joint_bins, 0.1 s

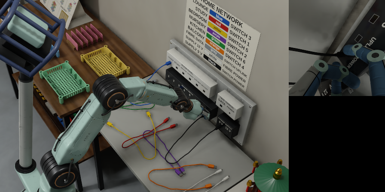R joints 4 21 94 11 15 -14, 656 -36 113, 61 0 -79, 79 1 61, 33, tips 0 28 102, 21 9 145, -21 10 146. Torso joints 114. Base. Camera -269 -919 1465, 40 59 -70, 83 -56 1

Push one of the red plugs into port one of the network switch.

128 128 128 128 128 128 55 128 128 128 128 129 129 128 128 128 128 128 128 128
